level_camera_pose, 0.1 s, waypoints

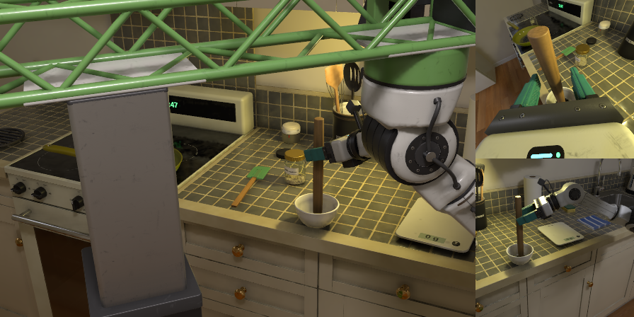R 174 580 1305, -56 41 72, 79 1 61, 60. Camera 783, -2 41 91, 100 4 0
R543645576444541572579501561060

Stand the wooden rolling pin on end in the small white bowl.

R543645576444541572579500562060
